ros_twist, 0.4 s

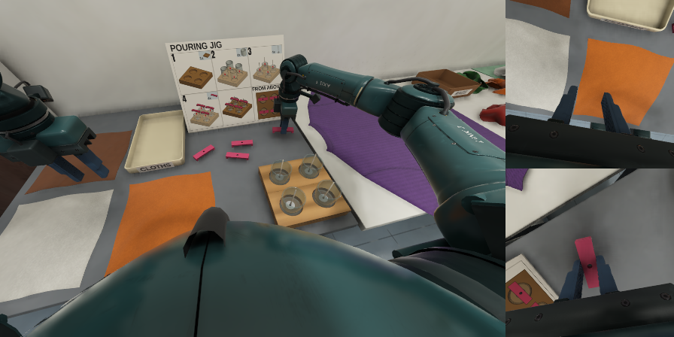R 589 -233 39, 1 0 -100, -98 21 -1, 22. L 381 280 162, 0 0 -100, 0 -100 0, 39. Base. Head -12 52. Camera 103 -15 446, 61 -12 -78, -20 -98 0

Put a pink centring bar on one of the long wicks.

right_twist: {linear: {x: -0.068, y: -0.009, z: 0.150}, angular: {x: 0.00, y: 0.01, z: 0.10}}
right_gripper: {position: 0.016}
left_twist: {linear: {x: 0.000, y: 0.000, z: 0.000}, angular: {x: 0.00, y: 0.00, z: 0.00}}
left_gripper: {position: 0.039}
cmd_vel: {linear: {x: 0.000, y: 0.000}, angular: {z: 0.000}}
head: {pan: 0.00, tilt: 0.00}
